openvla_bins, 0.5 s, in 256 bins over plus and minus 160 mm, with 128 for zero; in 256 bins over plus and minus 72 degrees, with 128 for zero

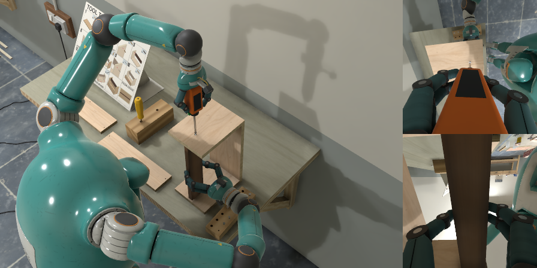R -18 120 1803, -72 -52 47, -70 56 -45, 53, tips 0 -34 145, 12 36 146, -12 36 146. L -22 -87 1580, 5 65 76, -80 48 -36, 35, tips 0 26 145, 12 -26 145, -12 -26 145. Base. Camera 1605, -3 -65 -76

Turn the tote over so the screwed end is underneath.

128 128 128 128 128 128 78 128 128 128 128 128 128 128 128 128 128 129 129 128 128 128 41 128 128 128 128 128 128 128 128 128 128 128 128
